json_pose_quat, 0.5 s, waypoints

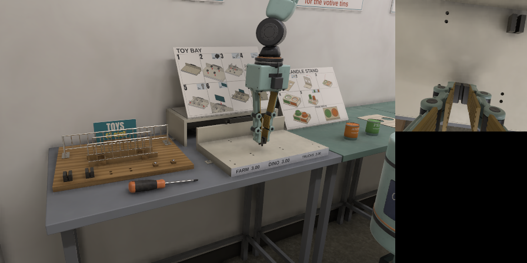R 391 -367 91, 2 0 -100, -100 2 -2, 22. Base. Camera 1006 392 411, -41 -86 -31, -90 43 0
{"arm": {"position": [0.391, -0.367, 0.091], "rotation": [0.006, -0.701, 0.713, -0.008], "gripper": 0.022}, "base": [0.000, 0.000, 0.000]}

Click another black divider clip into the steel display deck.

{"arm": {"position": [0.312, -0.357, 0.086], "rotation": [0.003, -0.707, 0.707, 0.000], "gripper": 0.000}}
